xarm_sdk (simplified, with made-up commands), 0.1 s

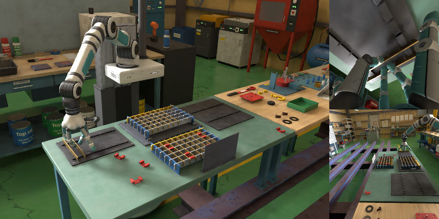R 485 -506 35, 0 0 -100, 0 -100 0, 14, tips 0 -15 147, 111 -36 131, 9 12 147, -9 12 146, -112 -37 129. Base. Camera 1586 -851 703, -73 55 -41, 59 81 3
arm.set_servo_cartesian([484.9, -505.9, 34.5, -179.9, 0.1, -0.2])
arm.set_gripper_position(76)
arm.move_thumb(0.0, -15.1, 147.0)
arm.move_index(111.1, -36.1, 130.8)
arm.move_middle(9.1, 12.4, 146.8)
arm.move_ring(-8.7, 11.9, 146.4)
arm.move_little(-112.4, -37.0, 129.0)
base.move(0.0, 0.0, 0.0)

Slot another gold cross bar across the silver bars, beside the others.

arm.set_servo_cartesian([484.3, -505.6, 22.2, -179.9, 0.1, -0.2])
arm.set_gripper_position(22)
arm.move_thumb(0.0, -9.5, 147.0)
arm.move_index(112.4, -37.1, 128.5)
arm.move_middle(6.2, 8.7, 146.7)
arm.move_ring(-5.8, 8.0, 146.3)
arm.move_little(-112.3, -37.0, 129.1)
